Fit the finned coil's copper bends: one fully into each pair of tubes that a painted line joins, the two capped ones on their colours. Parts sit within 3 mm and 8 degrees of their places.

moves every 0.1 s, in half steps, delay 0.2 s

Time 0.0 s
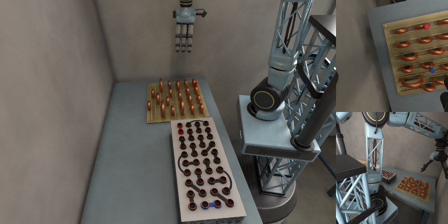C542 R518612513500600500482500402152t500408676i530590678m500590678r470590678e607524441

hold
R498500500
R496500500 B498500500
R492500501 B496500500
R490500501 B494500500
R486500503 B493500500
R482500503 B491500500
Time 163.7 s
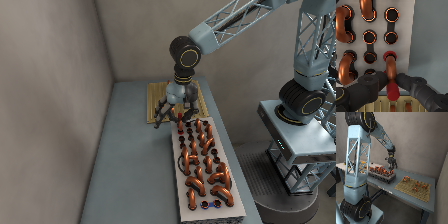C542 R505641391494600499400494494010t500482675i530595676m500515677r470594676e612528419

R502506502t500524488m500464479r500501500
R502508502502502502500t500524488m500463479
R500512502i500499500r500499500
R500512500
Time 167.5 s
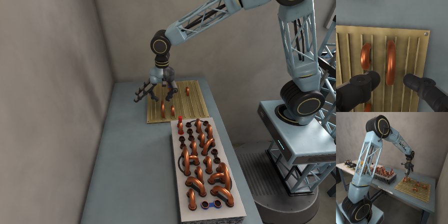C542 R485653443493600499401493493033t500471676i530625657m500527678r470622659e593535429

R502514498t500502500m500498500r500503497
R502530498t500505500m500495500
R500534498
R498524498t500505500m500495500r500503497
Rt500505500m500495500
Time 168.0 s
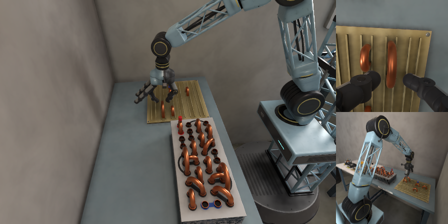C542 R485656443493600499401493493030t500472676i530625657m500526678r470622660e592535429

Rt500505500m500495500
R500500500t500505500m500495500
Rt500505500m500495500
Rt500505500m500495500
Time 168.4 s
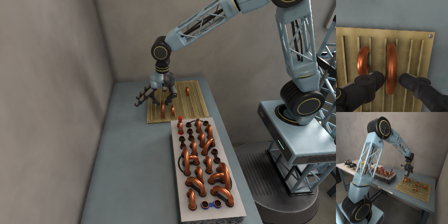C542 R484659442493600499401493493017t500478676i530625657m500519678r470621660e590536429

Rt500502500m500499500
Rt500504498i500499501m500493497r500503497
Rt500509496i500495504m500485493r500499501
Rt500513494i500491508m500479490r500495504
Rm500480491r500493506
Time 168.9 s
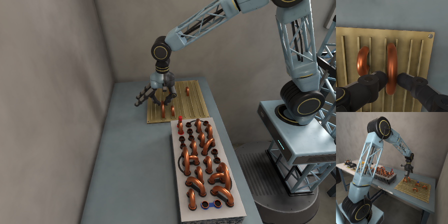C542 R484659442493600499401493493012t500481676i530625657m500517678r470621661e590536429

R502496500i500492506r500492506
R500484500i500492506r500493505
R502466500500498500500i500492506r500495504
R507438492500492500500i500492505
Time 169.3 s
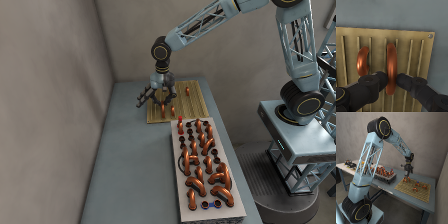C542 R485659442493600499401493493009t500482675i530616664m500515677r470614666e590536429

R513418485500484500500
R520418475500472500500i500498501
R526438470500464500500i500496502r500499500
R528456468500462500500i500495503
